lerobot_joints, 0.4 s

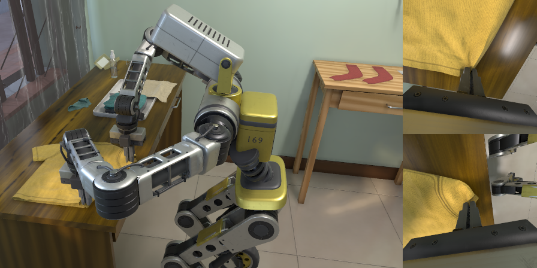R joints 116 4 -119 104 -68 60 -4, 351 25 768, 0 0 -100, -100 -3 0, 3. L joints 96 60 -101 113 91 -84 -36, 406 256 769, 0 0 -100, -100 -3 0, 4. Torso joints 242. Base. Camera -15 984 1484, 10 -85 -51, -99 -15 5
{"right_j1.pos": 115.7, "right_j2.pos": 4.2, "right_j3.pos": -119.2, "right_j4.pos": 104.4, "right_j5.pos": -68.2, "right_j6.pos": 59.5, "right_j7.pos": -4.1, "right_grip.pos": 3, "left_j1.pos": 95.9, "left_j2.pos": 60.0, "left_j3.pos": -100.8, "left_j4.pos": 112.6, "left_j5.pos": 90.6, "left_j6.pos": -83.5, "left_j7.pos": -36.0, "left_grip.pos": 3, "t1.pos": 242.5, "forward.pos": 0.0, "left.pos": 0.0, "turn_left.pos": 0.0}

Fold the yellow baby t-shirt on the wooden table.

{"right_j1.pos": 116.9, "right_j2.pos": 3.9, "right_j3.pos": -118.8, "right_j4.pos": 108.9, "right_j5.pos": -69.1, "right_j6.pos": 58.2, "right_j7.pos": 0.3, "right_grip.pos": 1, "left_j1.pos": 95.8, "left_j2.pos": 63.0, "left_j3.pos": -100.6, "left_j4.pos": 118.3, "left_j5.pos": 89.9, "left_j6.pos": -84.0, "left_j7.pos": -33.3, "left_grip.pos": 3, "t1.pos": 242.5, "forward.pos": 0.0, "left.pos": 0.0, "turn_left.pos": 0.0}
